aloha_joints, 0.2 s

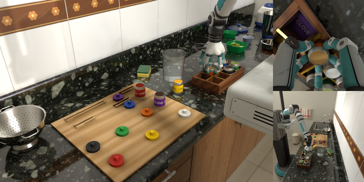R joints 40 59 82 0 38 50, 526 -397 918, 1 -1 -100, -1 -100 1, 45, tips 0 -30 146, 28 -9 146, 18 25 146, -18 25 146, -29 -9 146. Torso joints 843. Base. Camera -30 664 1463, 63 -60 -50, -70 -71 -3
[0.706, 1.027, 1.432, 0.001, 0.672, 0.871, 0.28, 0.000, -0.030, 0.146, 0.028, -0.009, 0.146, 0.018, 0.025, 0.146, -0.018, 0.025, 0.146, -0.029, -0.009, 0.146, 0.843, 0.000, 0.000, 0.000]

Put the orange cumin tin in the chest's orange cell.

[0.707, 1.029, 1.431, 0.001, 0.669, 0.870, 0.19, 0.000, -0.029, 0.146, 0.027, -0.008, 0.146, 0.017, 0.023, 0.146, -0.017, 0.024, 0.146, -0.027, -0.009, 0.146, 0.842, 0.000, 0.000, 0.000]
